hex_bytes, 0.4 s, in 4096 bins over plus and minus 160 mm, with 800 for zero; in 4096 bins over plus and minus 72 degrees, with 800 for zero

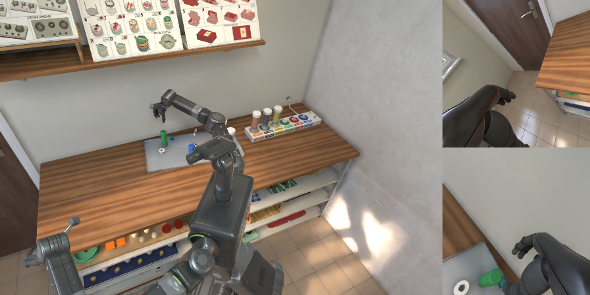R -332 1011 1351, 0 100 0, -67 0 75, 52, tips 15 13 124, 24 80 126, 7 80 125, -10 40 66, -21 39 59. L -546 954 426, 0 100 0, 96 0 -30, 96, tips 15 12 123, 21 -106 124, 4 -106 125, -13 -107 122, -28 -104 102. Base. Camera 2064, 3 68 74, 100 -4 0

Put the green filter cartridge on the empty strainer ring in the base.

7CE804A998037FE80D7508008008008008008008008008008008008008008008007FC7FA804800800800000800800800800800800800800800800800800800800800800800800
